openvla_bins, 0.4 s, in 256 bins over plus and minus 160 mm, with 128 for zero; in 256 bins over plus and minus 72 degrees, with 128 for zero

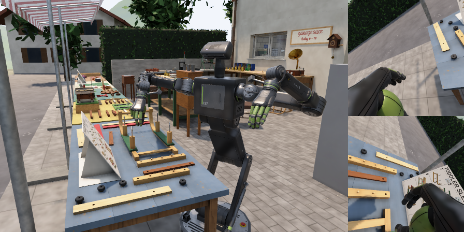R -190 38 1373, -2 97 25, -18 24 -95, 41, tips 15 19 124, 24 75 125, 6 75 125, -10 40 66, -22 39 60. L 353 26 1010, 0 97 26, 69 -19 70, 96, tips 15 12 123, 21 -106 124, 4 -106 125, -13 -107 122, -28 -104 102. Base. Camera 592, 0 -97 -25

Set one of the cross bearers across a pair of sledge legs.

176 140 100 128 101 120 109 128 128 128 128 128 128 128 128 128 128 128 128 128 128 128 128 128 128 128 128 128 255 128 128 128 128 128 128 128 128 128 128 128 128 128 128 128 128 128 128
